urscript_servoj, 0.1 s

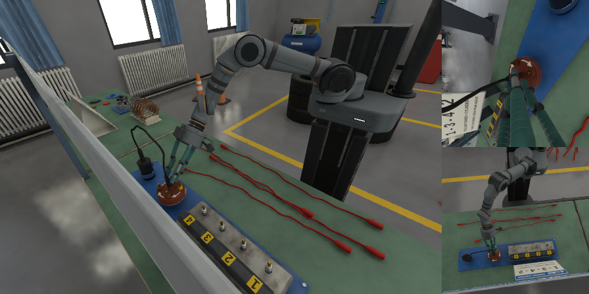R joints 0 49 63 85 78 40 -109, 711 -304 117, 71 5 -70, -31 -88 -37, 28. Torso joints 806. Base. Camera 938 231 619, -55 -61 -57, -71 70 -7
servoj([-0.0054, 0.8500, 1.0948, 1.4787, 1.3686, 0.6934, -1.9109])
rq_move(200)
set_torso([0.806])
set_base([0.000, 0.000, 0.0000])

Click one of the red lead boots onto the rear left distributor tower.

servoj([0.0169, 0.8665, 0.9939, 1.5871, 1.3111, 0.7058, -1.9332])
set_torso([0.807])
set_base([0.000, 0.000, -0.0001])
